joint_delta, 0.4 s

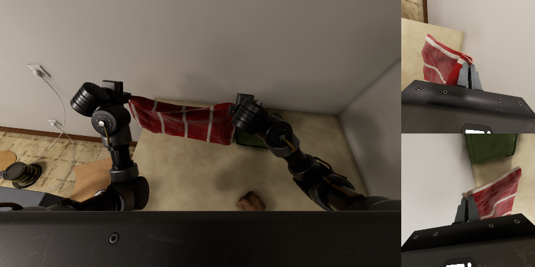R joints 27 18 -41 126 -17 -103 156, 537 -146 1141, 74 -8 -67, -67 10 -74, 4. L joints 21 -6 6 119 36 -92 40, 598 293 1141, 74 -7 -67, 67 -10 74, 4. Torso joints 944. Base. Head 0 58. Camera 119 -1 1626, 53 0 -85, 0 -100 0

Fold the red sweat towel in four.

R440459576448557550376496 L495543450432496512556496 B500500500 E500500
